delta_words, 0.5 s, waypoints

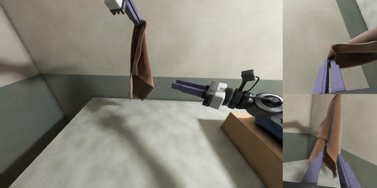R 159 183 382, -76 4 65, 65 0 76, 36. L -19 -59 533, 36 50 79, -21 87 -45, 6. Base. Head 6 32. Camera 1357, 0 52 85, 100 0 0

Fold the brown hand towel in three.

R right 0 L right 0 open 1 B500500500
